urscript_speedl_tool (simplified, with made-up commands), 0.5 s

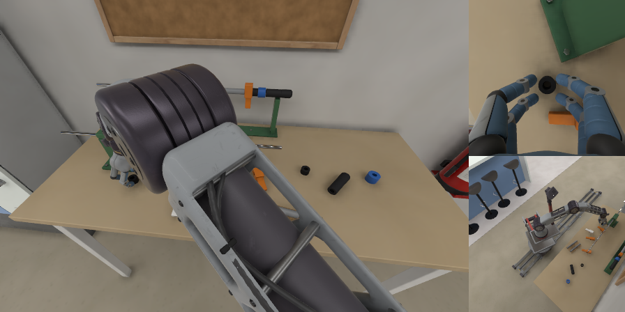R -361 526 445, -25 96 11, 42 0 91, 29, tips 18 -23 147, 18 23 147, -18 23 147, -18 -23 147. Base. Head 30 44. Camera 561, 0 69 72, 100 0 0

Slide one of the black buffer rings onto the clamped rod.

speedl(in_tool([0.000, 0.000, 0.024, 0.00, 0.00, 0.00]), a=5)
rq_move(195)
set_thumb([0.000, 0.000, 0.000])
set_index([0.000, 0.000, 0.000])
set_middle([0.000, 0.000, 0.000])
set_ring([0.000, 0.000, 0.000])
set_base([0.000, 0.000, 0.000])
set_head([0.00, 0.00])
